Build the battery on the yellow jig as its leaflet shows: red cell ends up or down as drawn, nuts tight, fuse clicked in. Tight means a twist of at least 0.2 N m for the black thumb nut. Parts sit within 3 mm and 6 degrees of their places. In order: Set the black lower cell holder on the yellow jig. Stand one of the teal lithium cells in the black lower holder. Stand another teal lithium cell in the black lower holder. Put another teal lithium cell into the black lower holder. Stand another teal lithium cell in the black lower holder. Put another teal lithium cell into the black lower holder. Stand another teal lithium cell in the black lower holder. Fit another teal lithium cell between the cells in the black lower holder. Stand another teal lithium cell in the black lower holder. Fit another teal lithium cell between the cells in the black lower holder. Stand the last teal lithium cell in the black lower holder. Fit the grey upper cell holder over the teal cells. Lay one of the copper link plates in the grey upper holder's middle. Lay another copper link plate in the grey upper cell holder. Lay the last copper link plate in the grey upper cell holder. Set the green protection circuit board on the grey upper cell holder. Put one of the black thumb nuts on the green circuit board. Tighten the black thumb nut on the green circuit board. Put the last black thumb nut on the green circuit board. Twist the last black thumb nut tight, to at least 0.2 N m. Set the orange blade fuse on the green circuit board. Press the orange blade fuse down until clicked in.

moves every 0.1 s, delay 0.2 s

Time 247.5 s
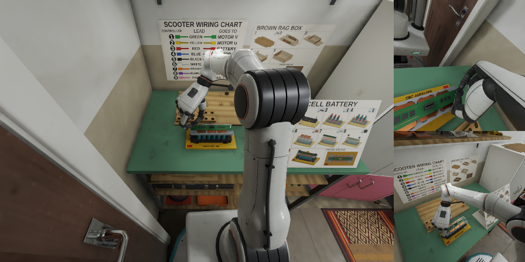C549 R498634375498600498426497433008t524545654i525586656m509564589r486561579l469559572e533543304

R500505499
R501505499501503500500
R501502500500519500500
R502499500500536500500
R503498500501544501500
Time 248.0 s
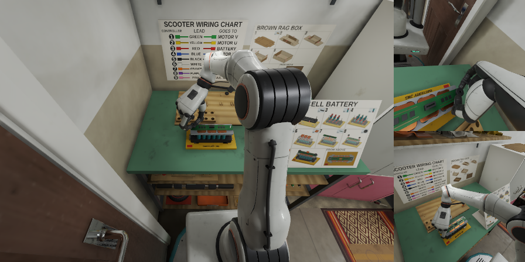C549 R498636375499600498418498443008t524546654i525587656m509564589r486561579l469559572e534541301

R504498499502546501500
R504498499502545500500
R504499499502545500500
R504499499502544501500t502509497
R504499498502541501500
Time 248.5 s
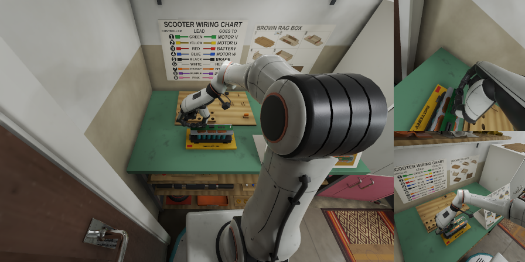C549 R499636376499600499402499522008t524546654i525587656m509564589r486561579l469559572e538533278

R503499498502535500500
R503499498502529499500
R503500498502525499500
R503500498502523499500
R502499499501514500500
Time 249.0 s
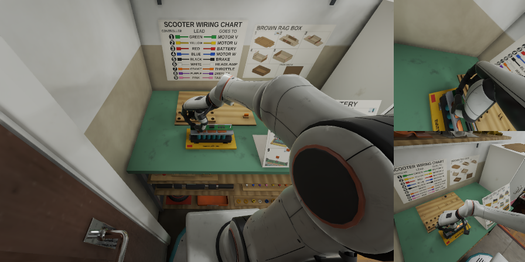C549 R499636375499600501434499575008t525546654i525587656m509564589r486561579l469559572e539531259

R502499499501505500500
hold
hold
R502500499500507500500
R502500498500514500500
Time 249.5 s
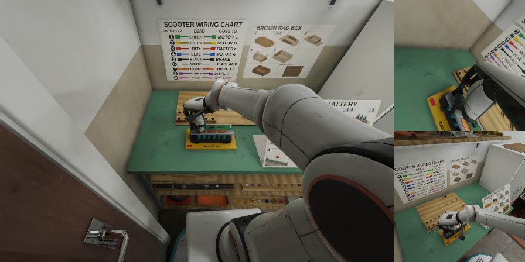C549 R500636375499600502444498583008t526546654i525587656m509564589r486561579l469559572e540531256

R502499497500516500500
R502499497500516500500
R502499497500516499500
R502499497500516499500
R502499498501516500500
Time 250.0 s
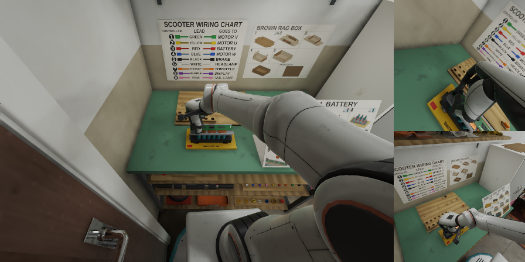C549 R500636374500600502469498595008t526546654i525587656m509564589r486561579l469559572e541531252

R502500498501517500500
R502500498500517499500
R503499498500517499500
R503499498500518499500
R503500498500524500500
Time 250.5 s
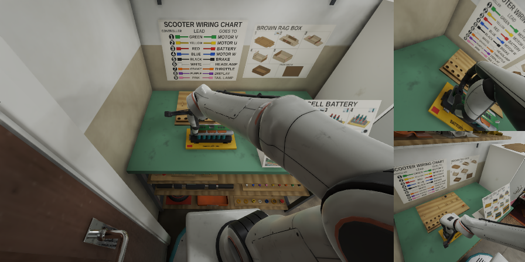C549 R500636374500600502499498600008t526546654i525587656m509564589r486561579l469559572e543531252

R503500498500530500500
R503499498500535499500
R502499499500539499500
R500499499500543499500
R500500499499545499500
